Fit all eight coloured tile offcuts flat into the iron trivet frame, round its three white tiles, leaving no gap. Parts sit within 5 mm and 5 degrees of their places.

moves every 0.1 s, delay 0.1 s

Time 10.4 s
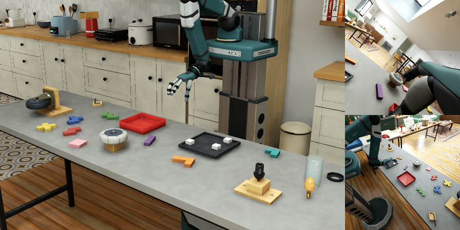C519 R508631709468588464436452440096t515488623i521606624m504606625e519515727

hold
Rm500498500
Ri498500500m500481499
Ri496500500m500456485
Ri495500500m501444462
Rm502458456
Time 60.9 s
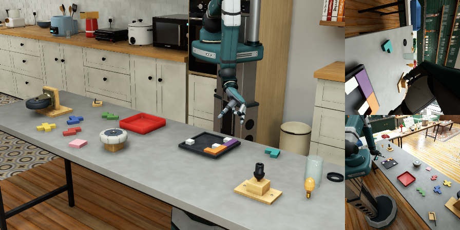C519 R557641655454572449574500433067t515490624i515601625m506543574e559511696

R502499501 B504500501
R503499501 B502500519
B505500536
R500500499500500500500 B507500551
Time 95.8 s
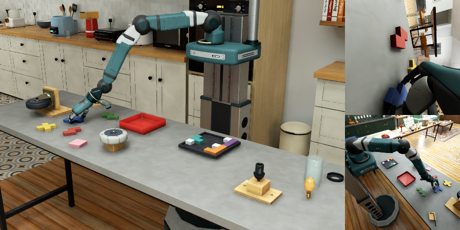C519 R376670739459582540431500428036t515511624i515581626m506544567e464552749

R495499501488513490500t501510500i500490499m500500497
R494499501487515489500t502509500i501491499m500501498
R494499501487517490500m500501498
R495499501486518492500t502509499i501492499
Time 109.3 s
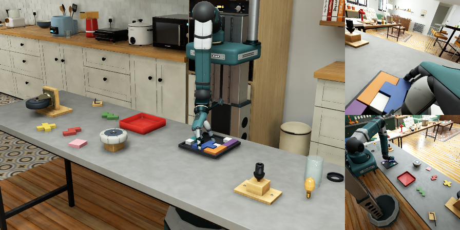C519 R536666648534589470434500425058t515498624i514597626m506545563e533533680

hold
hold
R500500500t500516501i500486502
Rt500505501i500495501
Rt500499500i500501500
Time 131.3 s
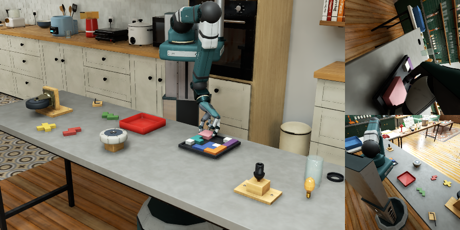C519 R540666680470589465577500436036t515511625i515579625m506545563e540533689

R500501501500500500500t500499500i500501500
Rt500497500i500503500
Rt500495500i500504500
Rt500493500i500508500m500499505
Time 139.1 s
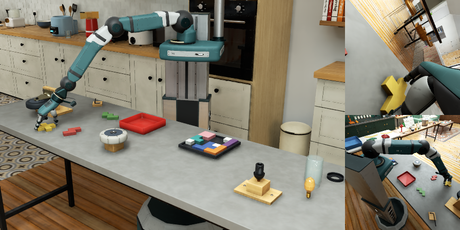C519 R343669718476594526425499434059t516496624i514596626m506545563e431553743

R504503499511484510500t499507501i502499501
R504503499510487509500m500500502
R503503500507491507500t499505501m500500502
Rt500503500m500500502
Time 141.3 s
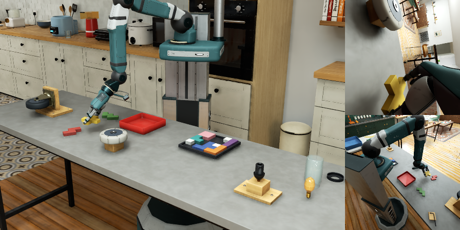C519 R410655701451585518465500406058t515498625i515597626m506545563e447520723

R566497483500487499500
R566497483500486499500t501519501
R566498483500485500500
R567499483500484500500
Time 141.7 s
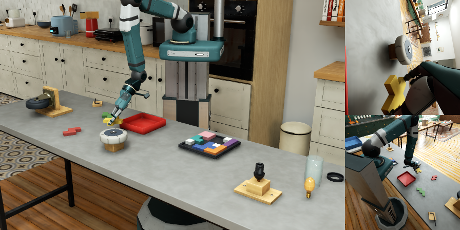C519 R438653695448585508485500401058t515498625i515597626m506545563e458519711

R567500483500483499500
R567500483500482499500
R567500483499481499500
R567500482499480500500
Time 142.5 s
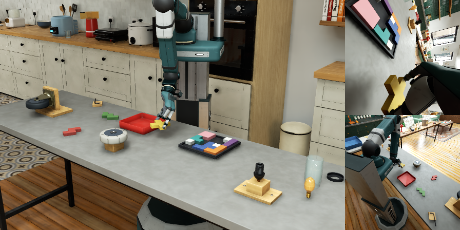C519 R493653680453586479541500409058t515498625i515597626m506545563e498522689

R567503481500479499500
R567504481500480499500
R567506480500481499500
R562508481500483499500
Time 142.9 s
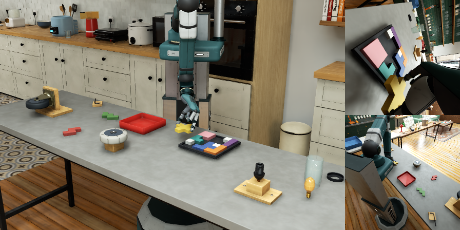C519 R521655671461586467565501424058t515498625i515597626m506545563e522522688

R555509482500486499500
R543511486500489499500
R530513491499493499500
R517511495499496499500
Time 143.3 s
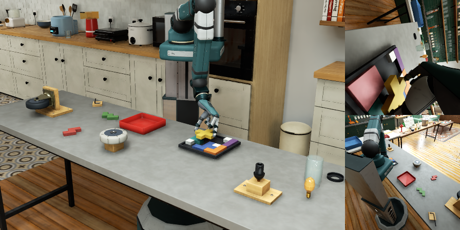C519 R538660665467586461576500436058t515498625i515597626m506545563e535526689

R508505498
hold
hold
hold
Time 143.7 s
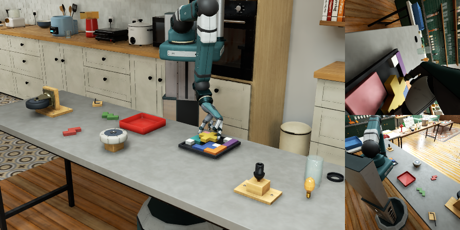C519 R540662665468586460577500437058t515498625i515597626m506545563e536527689

R501499499501500499500t502519501
R501498498501501499500
hold
hold
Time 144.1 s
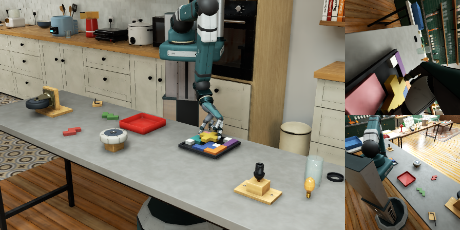C519 R541661664468586461577500436058t517498625i515597626m506545563e536526689

R500502500
R500503500
R500504500
R500504500
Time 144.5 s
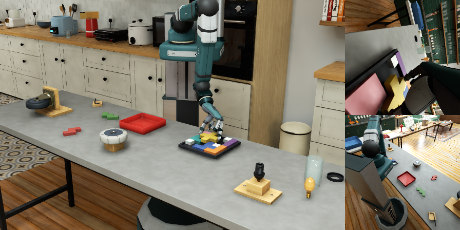C519 R541663664468587461577500436058t517498625i515597626m506545563e537528689

R500503501
R499502501500499501500t500514501i500486502
Rt500505501i500495501
R500500500500500500500t500499500i500501500
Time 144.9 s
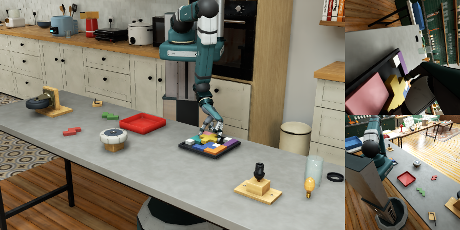C519 R541664664468586461577500437058t517498625i515597626m506545563e537529689

R500500500t500497500i500503499
hold
Rt500495499m500499504
Rt499496499i500502499m500499506
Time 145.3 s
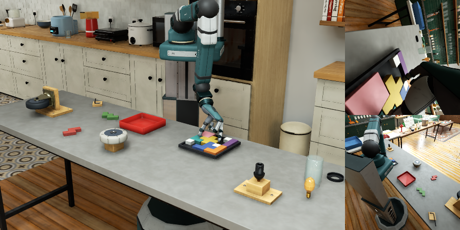C519 R541664664468586461577500436063t517494625i515600625m506545564e537529689

Ri500502500m500500506
Rt499498500i500502500m500500506
Ri500502500m500499505
Rm500499504
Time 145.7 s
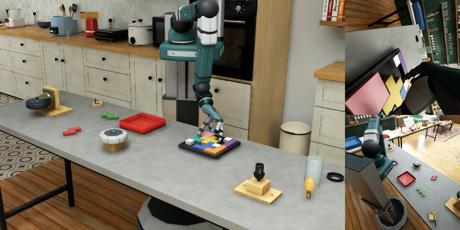C519 R541664664468586461577500436068t515490624i515602625m506544572e537529689

hold
Rm500500501
Rm500500501
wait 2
R493492503501503499500t500512501i500488501
R483484506502506498500t500505502i500494502
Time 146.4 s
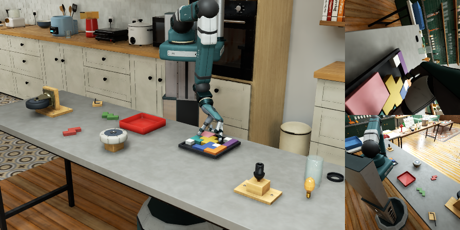C519 R540663665468587462576500435063t515493625i515600625m506544574e536528689

R467482510503512497500t500503500i500496500
R453485514504518496500t500501499i500499499
R443489516505522494500t500507499i500494499
R438491517504525494500t500501501i500501500m500500499
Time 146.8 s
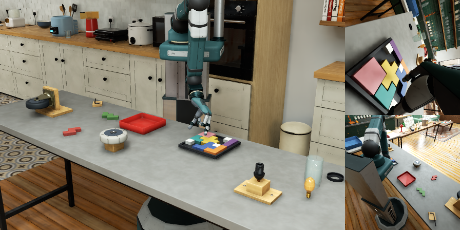C519 R522656671466591475558500419053t516500626i515592626m506544574e522520689

R436493518504527493500t500498499i500502499m500500501
R435495518503529493500t500500499i500499499m500500501
R434497517502529493500t500504499i500500499m500500501
R433498517502530493500t500501499i500498499
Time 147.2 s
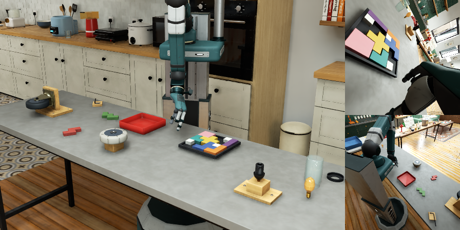C519 R496654679470595493520499402052t516501625i515593626m506543575e499517691

R433499517501530494500t499500500i500499500
R432499517500529494500t500506501i500491501m500500498
R432500516499529494500t500502500i500499500m500500499
R432500516498528494500t500506500i500494500m500500499
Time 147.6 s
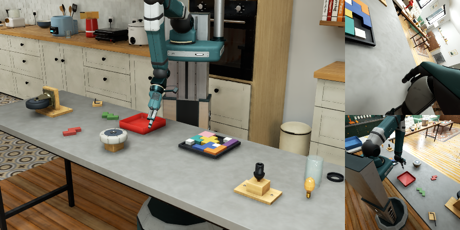C519 R469654686480598505477500403046t515504625i515588626m506544574e476515700

R431500515498527495500t500511500i500489500m500500497
R431501515498525496500t500498500i500502500m500500501
R431501514498523496500t500495499
R431501513497522496500t500493499i500509499m500500502
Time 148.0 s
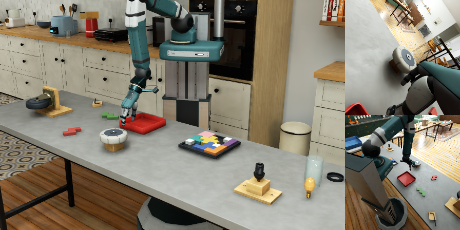C519 R441655692490599507443500418044t515506625i515587626m506543574e459514713

R432502512497521497500
R432503511497519497500
R432503510497517498500
R432504510496516498500
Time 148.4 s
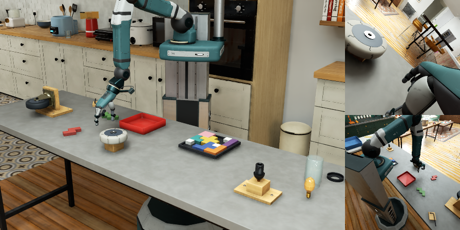C519 R413656696497600504422501438049t515503624i515591625m506543574e449516724

R433506509496515499500
R436507508497513499500
R443509507497511499500
R452511505497509499500
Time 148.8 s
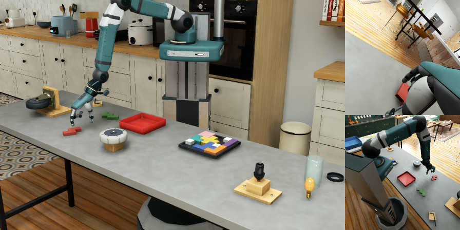C519 R387659698501600500411501455049t515503624i515591625m506543574e441525731

R466512503498506500500
R478511502499503501500
R489507502499502501500
hold
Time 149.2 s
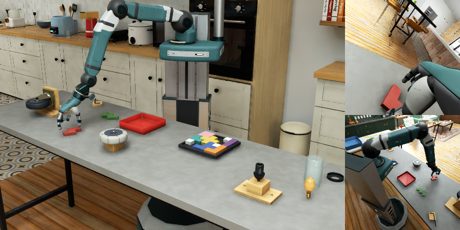C519 R377663699501600498408500461049t515503624i515591625m506543574e438532732

hold
hold
R500505499501499500500
R501510499
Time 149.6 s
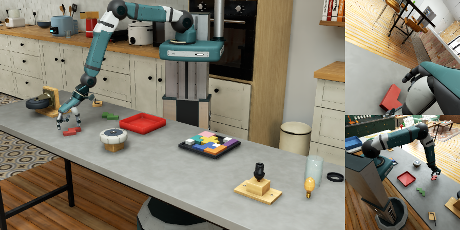C519 R376664699501600498408500461049t515503624i515591625m506543574e437533732

R501512500
R500511500t500507500i500493500
R500508500t500513500i500487500
R500506500i500487500
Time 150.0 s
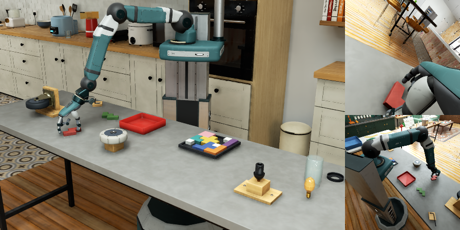C519 R377669699501600498408500460040t515509624i515584625m506543574e437537732

Rt500511500i500488500
Rt500501500i500497500
Rt500508500i501492500m500500498
Rt501514499i502486499m500500497
Rt501516498i502484498m500500497
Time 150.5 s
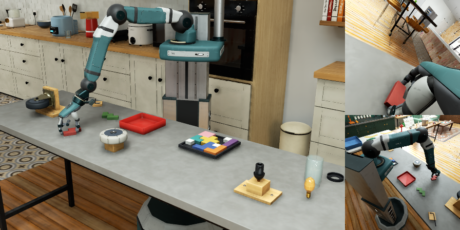C519 R376669699501600498408500460035t515512625i515581625m506544573e437538732

Rt501517498i501483498m500500497
Rm500500497
Rm500500497
Rm500500497
R501501500501499501500t501514498i502485498m500500497
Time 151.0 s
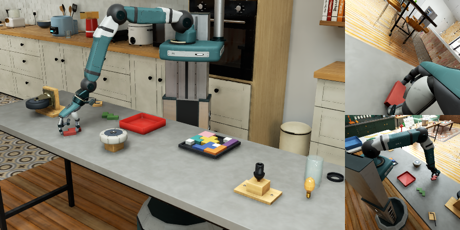C519 R377669699501600498408500460035t515512624i515581625m506544568e437538732

R502501499505492503500t500511499i501488499m500500497
R504501498509486505500t500509499i501490499m500500497
R505501497511481506500t500508499i501492499m500500497
R506501497512479508500t500506500i501493500m500501498
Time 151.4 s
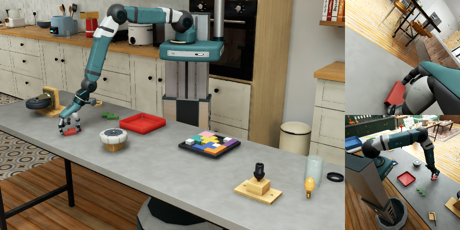C519 R377669699495600506415499447035t516512624i515581625m506544565e437537731

R506501497512479510500i501494500
R507502497512479511500t499505500m500501501
R507502498512479513500m500500502
R507502499511480514500i500494500
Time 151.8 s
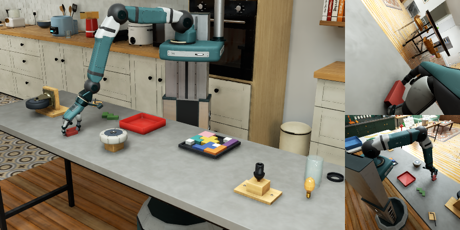C519 R379669698476595520436500423036t515511624i515581626m506545564e438537729

R507502500510481515500t500505500i500495500m500499502
R506502500509483516500t500504500
R505502500507486516500m500500502
R504502501506489513500
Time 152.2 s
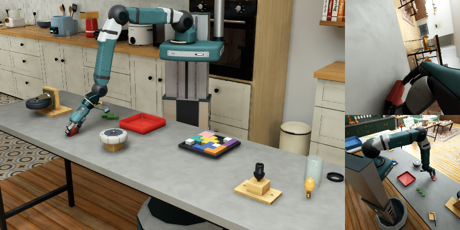C519 R381669698449583523459500409036t515511624i515581626m506544566e439540727

R503501501504494508500
R501500500501498503500
R500500500
hold
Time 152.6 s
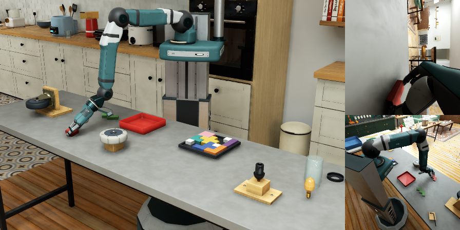C519 R381670699440577522466500406037t515511625i515581626m506544567e439541726

Rt501507499i501494499m500500501
Rt501513499i501488499
R501499500t501519497i502481497m500500499
R509492498500499500500t501520497i502481497m500500497
R520484496500497500500i502480497
R536480494500495500500m500500497
